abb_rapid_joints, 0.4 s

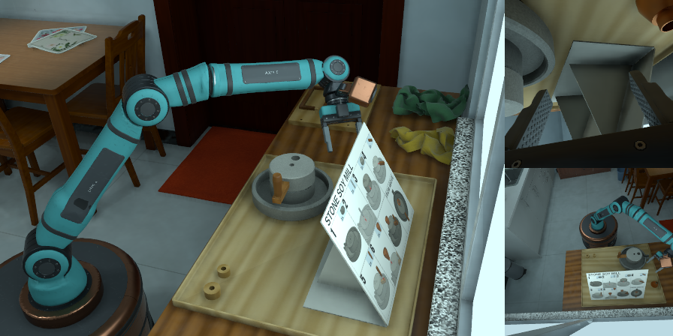R joints -40 35 61 -43 90 100, 860 475 917, 38 -57 -72, 84 55 1, 82. Camera 1247 -832 1759, -39 73 -56, 90 43 -7
MoveAbsJ [-40.2,35.3,60.9,-43.3,89.8,99.7], vmax, fine, tool0;
g_MoveTo 82.4;

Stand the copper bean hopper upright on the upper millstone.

MoveAbsJ [-39.2,50.4,38.0,-40.4,98.6,98.4], vmax, fine, tool0;
